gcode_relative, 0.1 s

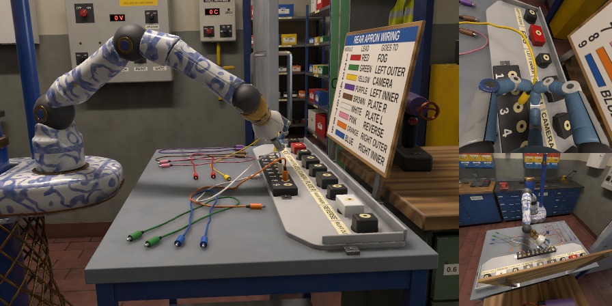R 719 -1 946, 46 67 -58, 83 -56 0, 2, tips 0 -14 134, 4 1 134, -7 4 135. Base. Camera 518 -1267 1203, 3 97 -22, 100 -4 -3

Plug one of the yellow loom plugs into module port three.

G91 G1 X1.6 Y-0.5 Z-5.8 A0.0 B0.0 C0.0 S0.5
